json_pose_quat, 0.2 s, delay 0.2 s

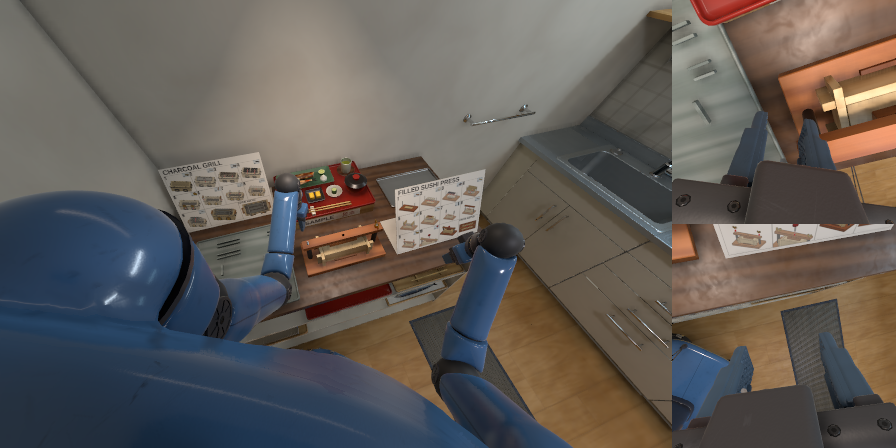R 548 -179 1104, 36 3 -93, 62 -76 21, 64. L 503 377 996, 0 0 -100, 19 -98 0, 32. Base. Head 24 54. Camera 97 30 1716, 54 24 -81, 41 -91 0
{"right": {"position": [0.548, -0.179, 1.104], "rotation": [0.048, 0.921, 0.343, 0.177], "gripper": 0.064}, "left": {"position": [0.503, 0.377, 0.996], "rotation": [0.001, 0.995, 0.098, 0.001], "gripper": 0.032}, "base": [0.000, 0.000, 0.000], "head": [0.420, 0.943]}

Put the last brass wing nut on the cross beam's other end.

{"left": {"position": [0.479, 0.420, 0.970], "rotation": [-0.002, 0.995, 0.102, -0.001]}}
